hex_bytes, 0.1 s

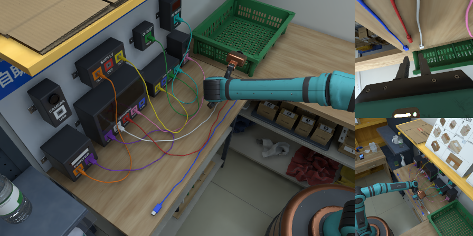R 241 841 854, 46 59 66, -82 0 57, 25. Camera 906, 0 78 63, 100 0 0

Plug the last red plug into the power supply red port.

8857FB86781980180FC6C
